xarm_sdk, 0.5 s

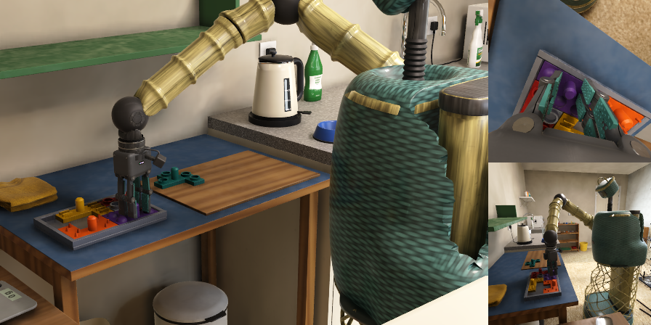R 602 322 49, 0 0 -100, -26 97 0, 38. Camera -773 1194 709, 71 -63 -32, -67 -75 0
arm.set_servo_cartesian([602.0, 322.0, 49.1, -179.9, 0.3, -165.2])
arm.set_gripper_position(286)

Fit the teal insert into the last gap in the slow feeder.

arm.set_servo_cartesian([604.3, 317.3, 80.1, -179.9, 0.2, -165.3])
arm.set_gripper_position(306)
